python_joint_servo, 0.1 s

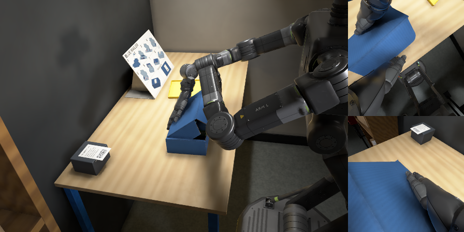R joints 60 22 -71 68 81 -64 16, 497 -41 881, -51 19 -84, 78 51 -35, 31, tips 55 104 75, 26 146 93, 4 153 102, -18 144 98, -41 123 84. L joints 58 13 -63 96 80 -104 79, 304 -42 996, -82 -15 -55, -56 10 82, 29, tips 55 -104 75, 27 -143 97, 4 -152 104, -17 -143 100, -40 -123 85. Torso joints 383. Base. Camera 186 975 1649, 29 -77 -57, -95 -30 -9
right.servo_j([1.040, 0.391, -1.235, 1.179, 1.415, -1.124, 0.283])
right.gripper.move(0.031)
right.move_thumb(0.055, 0.104, 0.075)
right.move_index(0.026, 0.146, 0.093)
right.move_middle(0.004, 0.153, 0.102)
right.move_ring(-0.018, 0.144, 0.098)
right.move_little(-0.041, 0.123, 0.084)
left.servo_j([1.006, 0.224, -1.102, 1.674, 1.405, -1.822, 1.373])
left.gripper.move(0.029)
left.move_thumb(0.055, -0.104, 0.075)
left.move_index(0.027, -0.143, 0.097)
left.move_middle(0.004, -0.152, 0.104)
left.move_ring(-0.017, -0.143, 0.100)
left.move_little(-0.040, -0.123, 0.085)
torso.move(0.383)
base.move(0.000, 0.000, 0.000)

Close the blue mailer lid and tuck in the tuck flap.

right.servo_j([1.038, 0.393, -1.237, 1.187, 1.415, -1.126, 0.285])
right.gripper.move(0.029)
right.move_index(0.027, 0.141, 0.099)
right.move_little(-0.040, 0.122, 0.085)
left.servo_j([1.046, 0.253, -1.186, 1.649, 1.363, -1.727, 1.325])
left.gripper.move(0.030)
left.move_middle(0.004, -0.154, 0.102)
left.move_ring(-0.018, -0.146, 0.096)
left.move_little(-0.039, -0.123, 0.085)
